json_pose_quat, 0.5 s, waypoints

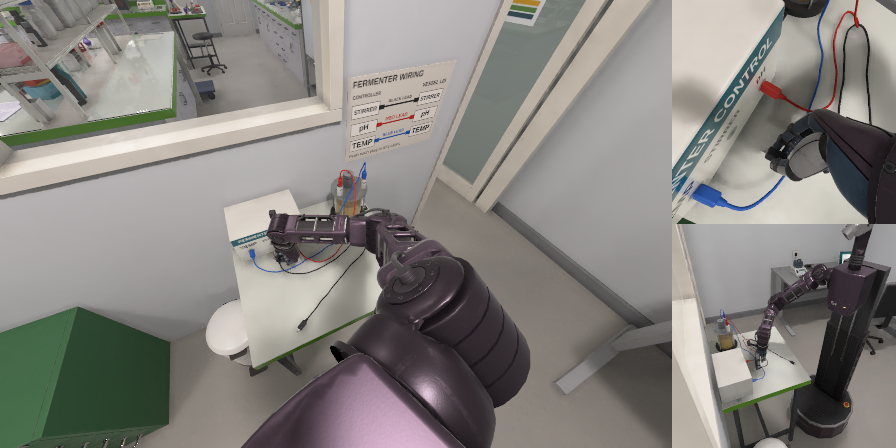R 502 -219 55, 46 47 -75, -36 -67 -64, 9, tips 12 28 104, 20 50 106, 5 51 105, -8 35 47, -19 35 43. Base. Head -48 51. Camera 102 -59 702, 42 -47 -77, -74 -67 0
{"arm": {"position": [0.502, -0.219, 0.055], "rotation": [0.310, -0.899, 0.259, -0.168], "gripper": 0.009, "thumb": [0.012, 0.028, 0.104], "index": [0.020, 0.050, 0.106], "middle": [0.005, 0.051, 0.105], "ring": [-0.008, 0.035, 0.047], "little": [-0.019, 0.035, 0.043]}, "base": [0.000, 0.000, 0.000], "head": [-0.835, 0.884]}

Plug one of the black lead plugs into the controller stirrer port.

{"arm": {"position": [0.534, -0.233, 0.056], "rotation": [0.310, -0.899, 0.258, -0.168], "gripper": 0.000, "thumb": [0.014, 0.043, 0.099], "index": [0.018, 0.041, 0.103], "middle": [0.004, 0.044, 0.102], "ring": [-0.008, 0.034, 0.047], "little": [-0.018, 0.035, 0.042]}, "head": [-0.833, 0.883]}
